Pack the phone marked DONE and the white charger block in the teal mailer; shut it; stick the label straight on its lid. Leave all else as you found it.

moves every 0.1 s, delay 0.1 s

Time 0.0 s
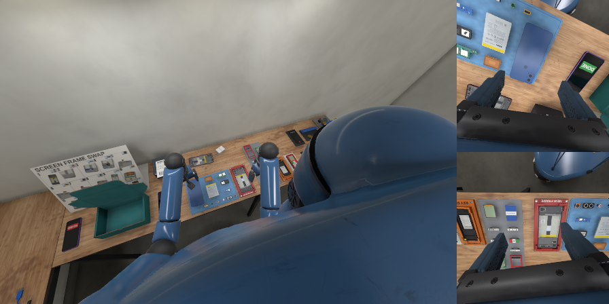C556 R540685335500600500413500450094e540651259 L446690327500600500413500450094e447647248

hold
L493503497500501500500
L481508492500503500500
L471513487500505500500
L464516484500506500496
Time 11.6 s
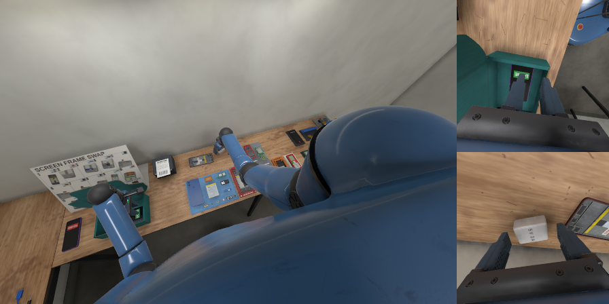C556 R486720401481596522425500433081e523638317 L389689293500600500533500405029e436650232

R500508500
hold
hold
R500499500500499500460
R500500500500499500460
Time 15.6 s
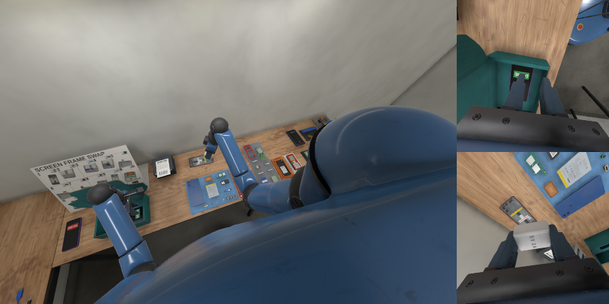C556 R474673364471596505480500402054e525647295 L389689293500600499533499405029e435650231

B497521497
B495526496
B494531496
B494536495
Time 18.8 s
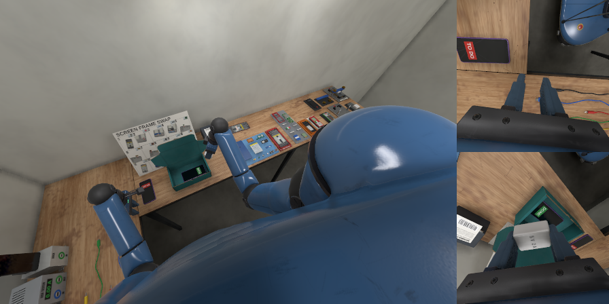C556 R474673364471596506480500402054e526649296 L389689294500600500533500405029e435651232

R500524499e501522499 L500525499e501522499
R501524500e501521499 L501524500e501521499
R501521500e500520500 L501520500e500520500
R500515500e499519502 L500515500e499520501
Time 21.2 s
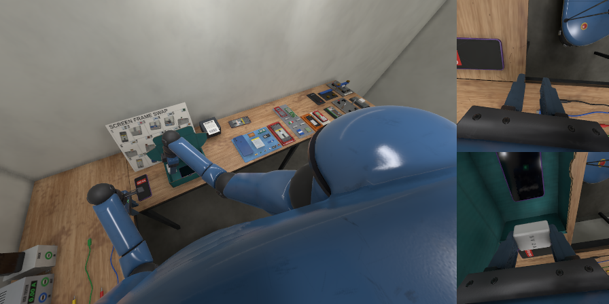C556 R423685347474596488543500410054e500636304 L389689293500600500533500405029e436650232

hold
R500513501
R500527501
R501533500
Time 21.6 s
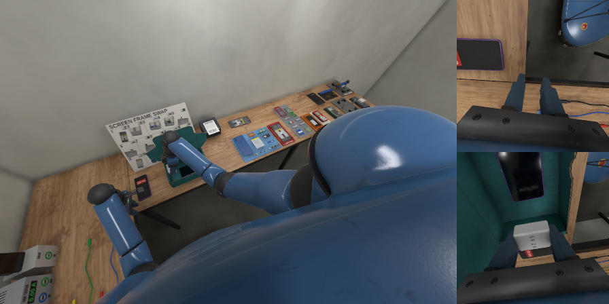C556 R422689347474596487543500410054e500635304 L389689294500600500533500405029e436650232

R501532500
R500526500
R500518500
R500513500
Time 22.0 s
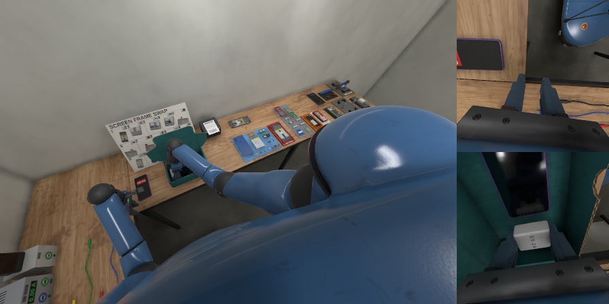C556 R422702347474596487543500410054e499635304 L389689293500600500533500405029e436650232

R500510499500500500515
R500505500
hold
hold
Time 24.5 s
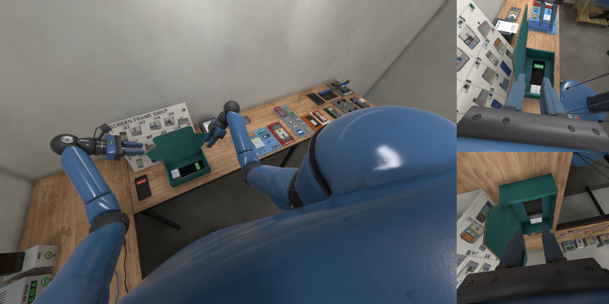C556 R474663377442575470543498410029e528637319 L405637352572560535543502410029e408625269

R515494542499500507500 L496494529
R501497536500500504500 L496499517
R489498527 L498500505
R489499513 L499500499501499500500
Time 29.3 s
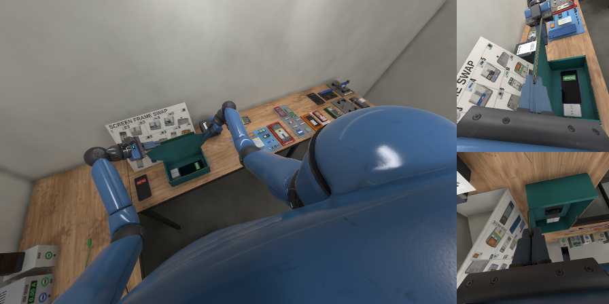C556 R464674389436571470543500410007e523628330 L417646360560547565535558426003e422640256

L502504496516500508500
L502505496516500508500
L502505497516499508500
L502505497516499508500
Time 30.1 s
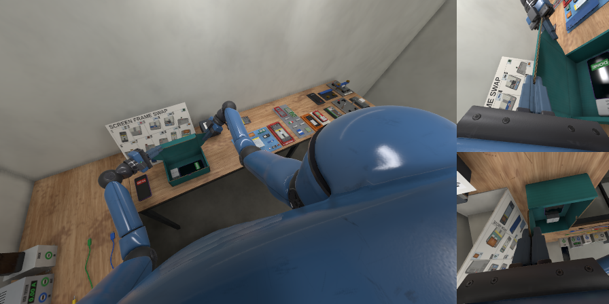C556 R464674389436571470543500410007e523628329 L418651357552522583517592465003e431647242

L501506499516500508500
L501507499516500508500
L501507499516499508500
L501507499516499508500
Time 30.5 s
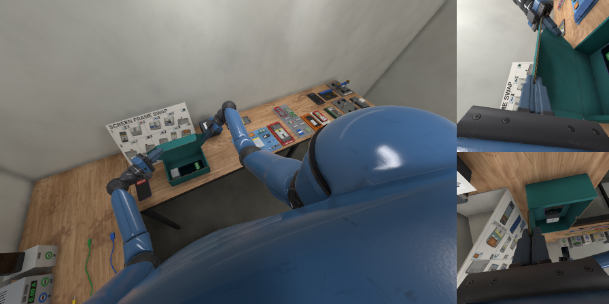C556 R464674389436571470543500410007e523628329 L419653356550507587506599489002e433648238

L500506500516500508500
L500506501515500508500
L500506501515500508500
L500507501516500508500
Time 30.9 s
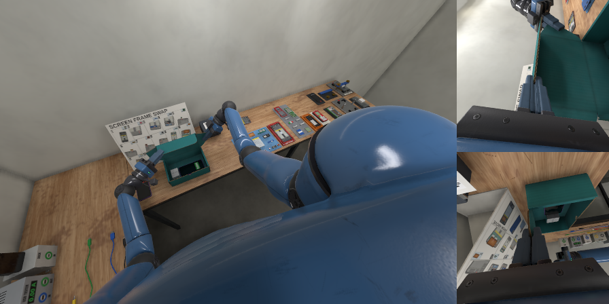C556 R464674389436571470543500410007e523628329 L419656356550491586494599513002e432648239

L500507502516500508500
L500506502515500508500
L500506502515500508500
L500505502513500507500
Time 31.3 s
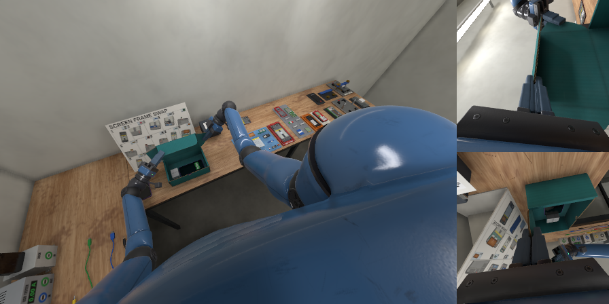C556 R464674389436571470543500410007e523628330 L418659357551476582483591537002e429646245

L500503502510500506520
L500502501
hold
L501500500500500501500
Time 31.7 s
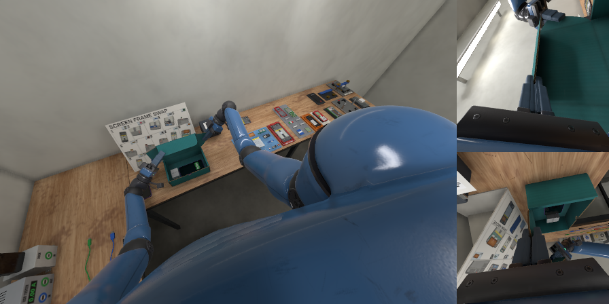C556 R464674389436571470543500410007e523628329 L418659357552471580479587545008e427644248

hold
hold
hold
hold
L499494491500500500515
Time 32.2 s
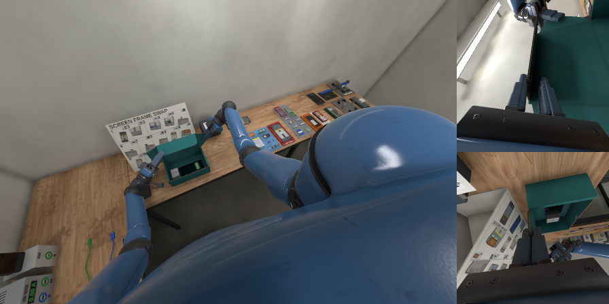C556 R464674389436571470543500410007e523628330 L418659357553471580478587545023e427644249

L497489481500500500516
L489492471500500501500
L483498468501501502510
L481500476502504508500
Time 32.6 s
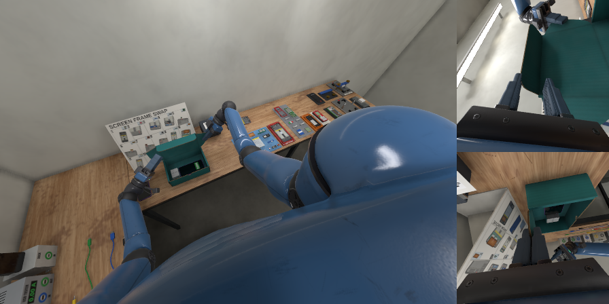C556 R464674389436571470543500410007e523628330 L414657347553472580477586545039e429647240

L482500488502507514497
L483499496502508516500
L485499498503509516496
L485499498503509517500
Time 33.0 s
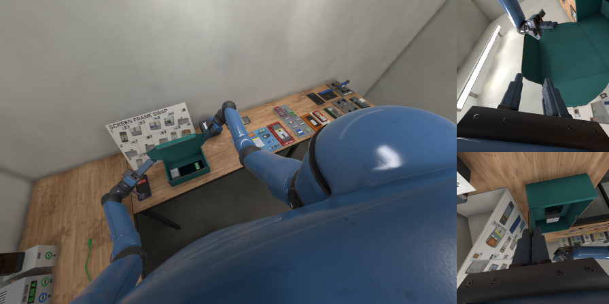C556 R464674389436571470543500410007e523628329 L407657343567483572464578552035e420643245

L485499498503508517500
L485500498502508517500
L485500498502508517497
L485500499503508517500
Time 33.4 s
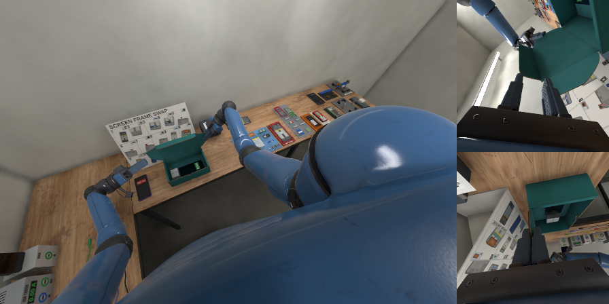C556 R464674389436571470543500410007e523628330 L400657342578499563453565560032e410637252

L486500500503508517500
L488501502502508517500
L490501503502508517500
L492502503502508517500
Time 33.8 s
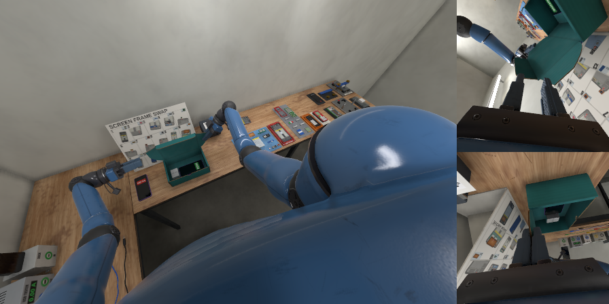C556 R464674389436571470543500410007e523628330 L395657343583517553446549569032e403629258

L493502505502508517497
L495503506503508517497
L496503508503508517500
L497503508502508516500
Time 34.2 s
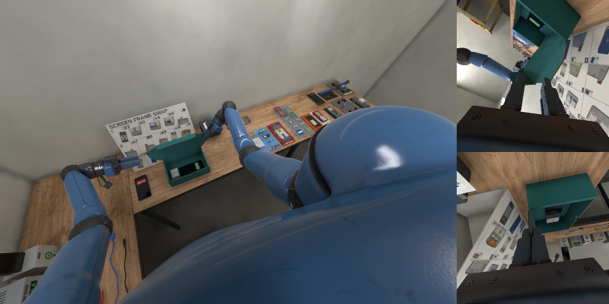C556 R464674389436571470543500410007e523628330 L392659345582537544445531577029e400623264

L497503509502508517500
L497504509503508517500
L497503509503508517500
L497503509502507517500
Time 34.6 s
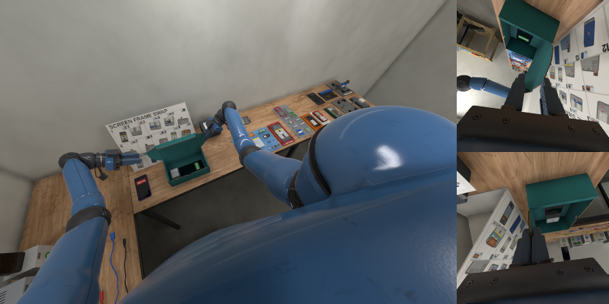C556 R464674389436571470543500410007e523628330 L391660349575555536449515585029e400619269

L497503510503507516500
L500507510502507514500
L505511510502506512500
L512516510501503507500
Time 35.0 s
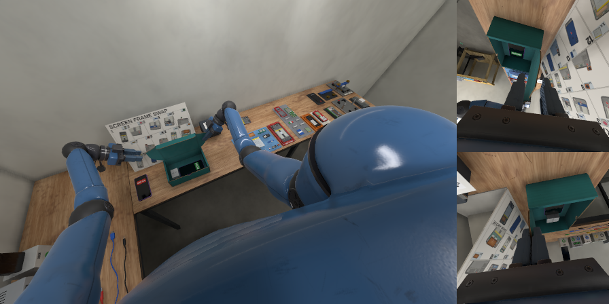C556 R464674389436571470543500410007e523628330 L391663354565569531457501590029e402617273

L518521510
L520522509
L518519508
L511511505
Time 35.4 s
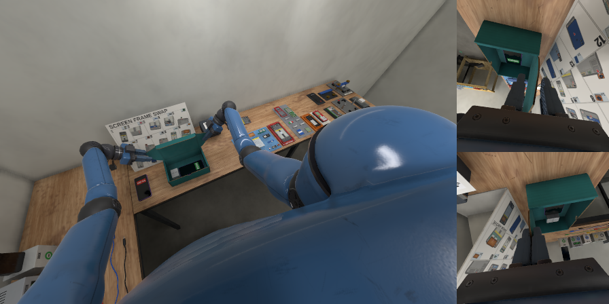C556 R464674389436571470543500410007e523628330 L399672358564571530457500590029e406618275

hold
hold
L499499499500500500495
hold
L500500500500500501495
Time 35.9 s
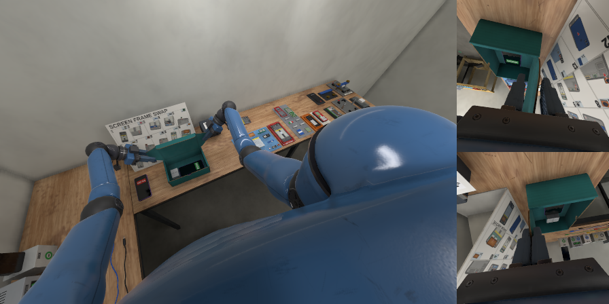C556 R464674389436571470543500410007e523628330 L400673358564571530457500590028e407618275

L500500500500500500495
hold
hold
L500500500500500500495
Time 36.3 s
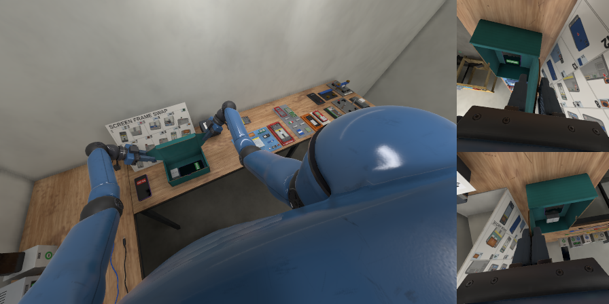C556 R464674389436571470543500410007e523628330 L400673358564571530457500590019e407618276

hold
L501499499500500501496
hold
hold
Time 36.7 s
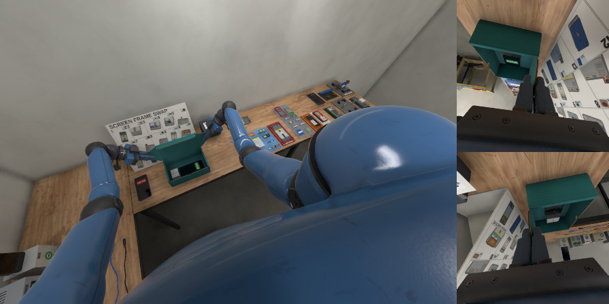C556 R464674389436571470543500410007e523628330 L400673358563571530457500590009e407619275

L500500500
hold
hold
L500500500500500500503
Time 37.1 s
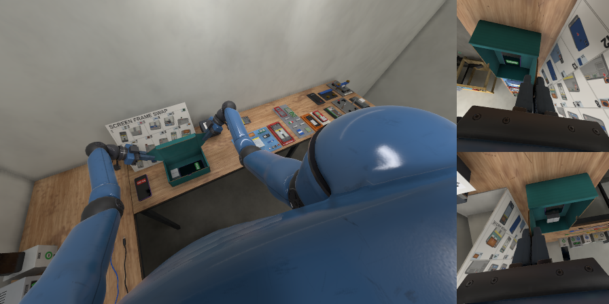C556 R464674389436571470543500410007e523628330 L400673358564571530457500590009e407619275

L500500500500500500503
L500499500500500500503
L500499500500500500503
L500500500500500500496
hold
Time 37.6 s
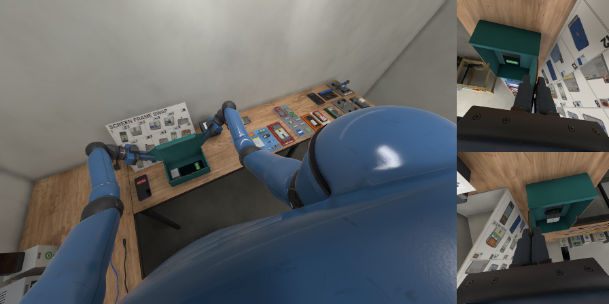C556 R464674389436571470543500410007e523628330 L400673358564571530457500590007e407618275

L500500499500500500497
hold
hold
R501500498500506500500 L501500498500495500500
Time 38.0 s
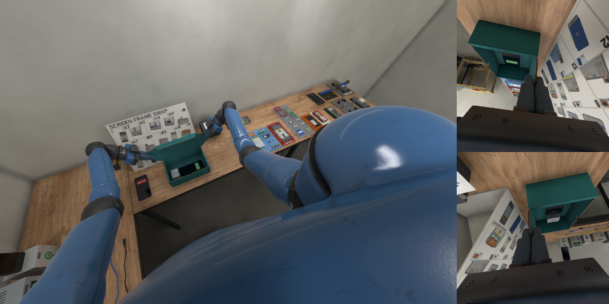C556 R464674389436571470543500410007e523628330 L400673358563571530457500590007e407619275

R501500496500512500500 L502500497500489500500
R502499494500515500500 L504500495500484500500
R502499493500517500500 L505500494500482499500
R501499493500519500500 L505500495500482499500
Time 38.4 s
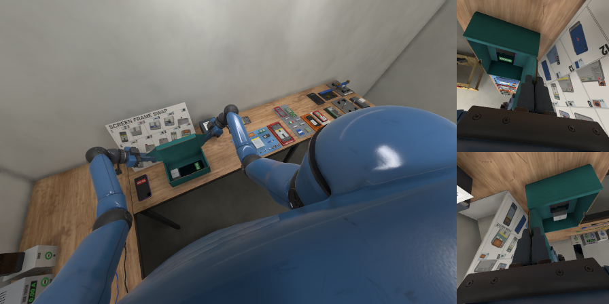C556 R465673387431571484523500403007e527637319 L401673356556571543439500579006e413631265

R500500494500519500500 L505500496500482500500
R499500494500518500500 L505499496500482500500
R499500493500518500500 L506499497500481500500
R498499493501519500500 L507500498500481500500
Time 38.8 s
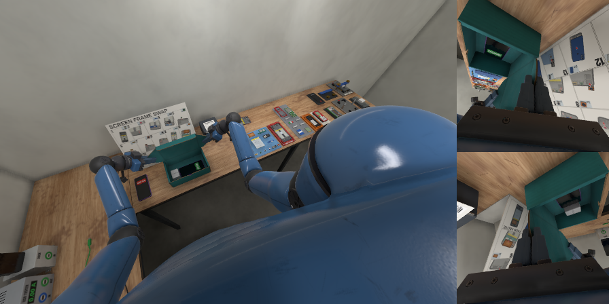C556 R465674384430571504494500400007e529644306 L402673354542571557419500559007e422640255

R498499493501519500500 L507500498500482500500
R497499493500518500500 L507499498501482500500
R497500494500518500500 L507499498501481501500
R496500494500518500500 L507499499500481500500
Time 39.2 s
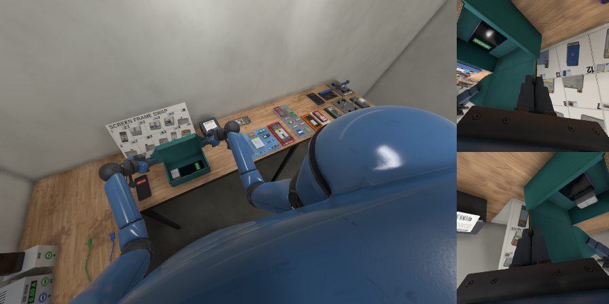C556 R465674382434571524467500406007e531648295 L405673353524571567406500534006e430646246

R496499494500518500500 L507500500500482500500
R496499494500518500500 L507500500500482500500
R496499494500519501500 L507499500500482500500
R495499495501519501500 L507499500500482500500
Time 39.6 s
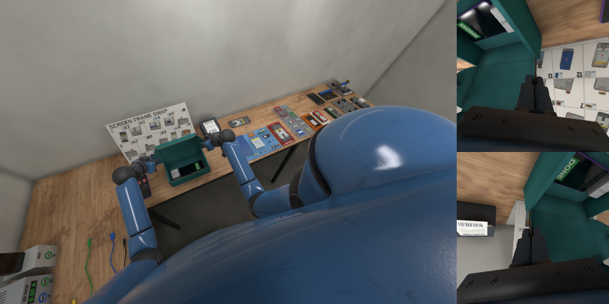C556 R463674379443571541442500419007e532650286 L407673353505571570400500507006e436648240

R495499495501518500500 L507500500501482500500
R495500495501518500500 L507500501502482500500
R495500495502518501500 L507500501502482501500
R495500494503517502500 L507500500503482501500
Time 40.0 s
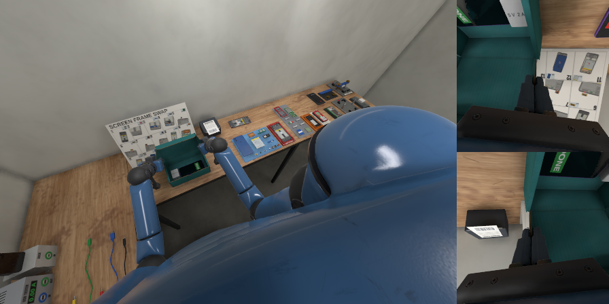C556 R461674377456570557421501438007e533651281 L410673353485570570402500479006e441650237

R496501494504517503500 L507501499504482501500
R497503493506516505500 L507503498507484502500
R499504492509514506500 L507505497510486504500
R501506491512510507500 L507506494514490505500
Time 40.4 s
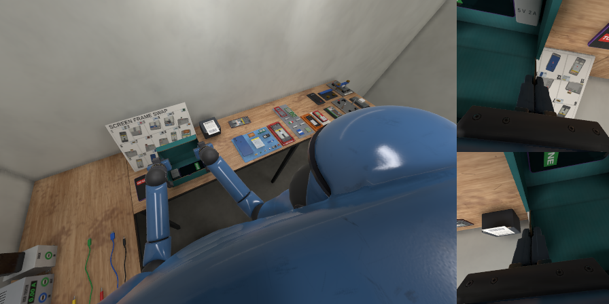C556 R460675374468561572409500459007e535652276 L413675352465561571410500455007e445651232

R502507491515505508500 L506508492516494506500
R503508491516502508500 L504509492516498507500
R504509492516501508500 L503509492516500508500
R503509493514500507500 L503509493515500507500
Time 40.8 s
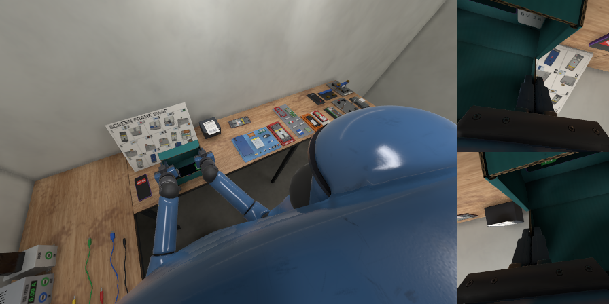C556 R461678371465538586407498464007e542652269 L415678349456538581413503451007e446652222

R503509494513500506500 L503509494513500506500
R502509496512500506500 L502509495512500506500
R502508496511500505500 L502508496511499505500
R501506497508500504500 L502506498508500504512
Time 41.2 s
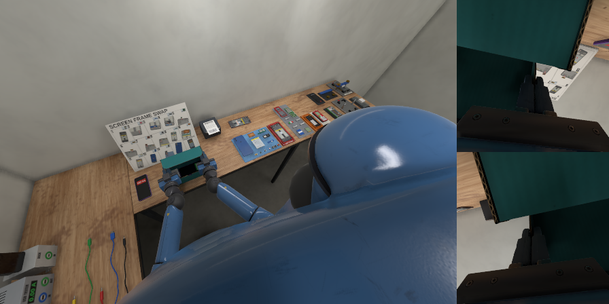C556 R462682369462518591407496462007e545652267 L416682347453518587412504452006e447652218

hold
L500500500
hold
hold
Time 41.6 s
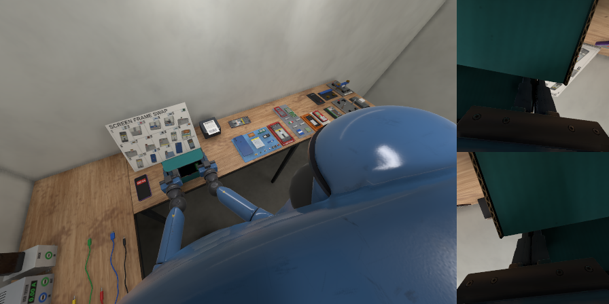C556 R462683368462514591408496462007e545652267 L416682346454514587412504453019e447652218

hold
hold
hold
L507498486
L515495473
